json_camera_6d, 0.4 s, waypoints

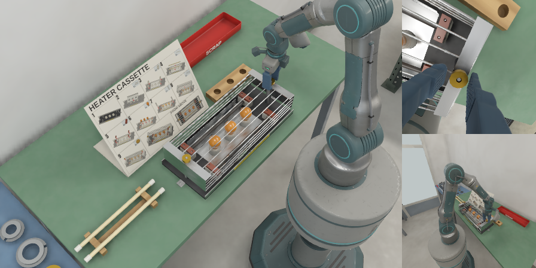R 268 -209 1634, 8 48 87, 55 -75 37, 38. Base. Camera 1347, -2 -58 -82
{"arm": {"position": [0.268, -0.209, 1.634], "rotation": [-0.833, -0.449, 0.324, 0.548, -0.752, 0.366], "gripper": 0.038}, "base": [0.000, 0.000, 0.000]}

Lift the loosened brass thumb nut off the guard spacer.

{"arm": {"position": [0.261, -0.207, 1.634], "rotation": [-0.978, -0.167, 0.129, 0.208, -0.867, 0.453], "gripper": 0.019}, "base": [0.000, 0.000, 0.000]}
